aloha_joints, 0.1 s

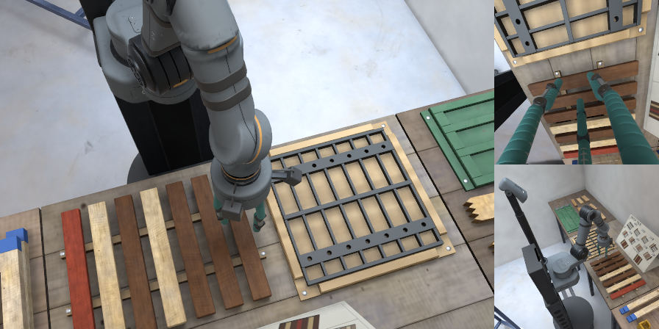R joints -9 -8 17 140 -7 27 71, 446 95 84, 0 0 -100, 87 49 0, 61. Torso joints 739. Camera 771 11 918, -46 13 -88, 29 96 -1
[-0.155, -0.140, 0.300, 2.437, -0.114, 0.473, 1.232, 0.47, 0.739]

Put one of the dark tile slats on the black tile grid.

[-0.160, -0.134, 0.310, 2.449, -0.119, 0.437, 1.256, 0.47, 0.739]
